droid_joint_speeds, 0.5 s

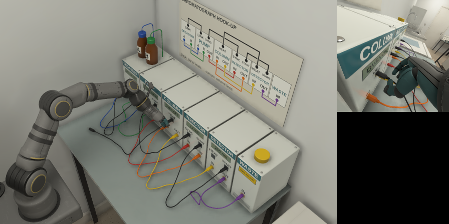R joints -24 40 -19 76 143 -56 -48, 627 -13 129, 46 -2 -89, -5 -100 0, 8, tips 15 25 90, 15 54 91, 6 37 61. Torso joints 537. Base. Camera 20 -854 1163, 44 59 -68, 79 -61 -1

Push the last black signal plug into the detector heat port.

[-0.11, -0.85, 0.13, 1.07, -0.25, 0.59, -0.29, 0.88, 0.000, -0.004, 0.002, 0.000, 0.004, 0.002, 0.000, 0.000, 0.000, 0.000, 0.000, 0.000, 0.000]
